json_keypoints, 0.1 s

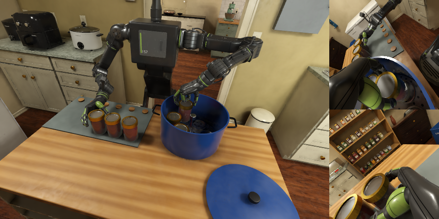R 526 -159 76, 69 65 -31, 68 -73 -1, 92, tips 15 -7 124, 24 101 125, 6 100 125, -10 41 66, -21 40 59. L 380 243 147, -1 0 -100, -5 100 0, 64, tips 16 -7 125, 23 -85 125, 6 -86 126, -10 -43 56, -22 -42 51. Base. Camera 1049 237 596, -79 -12 -60, -18 98 5
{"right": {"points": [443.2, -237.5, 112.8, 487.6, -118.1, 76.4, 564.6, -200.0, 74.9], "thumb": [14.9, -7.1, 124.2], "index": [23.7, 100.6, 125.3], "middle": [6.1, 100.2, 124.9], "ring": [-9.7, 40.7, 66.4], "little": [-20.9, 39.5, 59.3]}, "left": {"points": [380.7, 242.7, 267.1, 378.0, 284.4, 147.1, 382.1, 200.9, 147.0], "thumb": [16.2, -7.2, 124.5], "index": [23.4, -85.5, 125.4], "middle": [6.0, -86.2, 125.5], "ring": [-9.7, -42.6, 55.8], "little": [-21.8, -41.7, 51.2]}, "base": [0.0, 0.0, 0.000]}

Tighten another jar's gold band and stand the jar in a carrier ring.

{"right": {"points": [443.0, -237.8, 113.2, 487.2, -118.2, 76.8, 564.5, -200.3, 75.4], "thumb": [14.8, -6.9, 124.2], "ring": [-9.7, 40.7, 66.5], "little": [-21.4, 39.5, 58.6]}, "left": {"points": [379.4, 242.3, 262.5, 377.6, 276.5, 142.5, 381.0, 208.3, 142.5], "thumb": [17.2, -40.2, 119.5], "index": [21.7, -70.2, 124.3], "middle": [6.2, -70.1, 122.5], "ring": [-10.2, -42.2, 56.0], "little": [-21.4, -41.7, 51.2]}, "base": [0.0, 0.1, 0.000]}
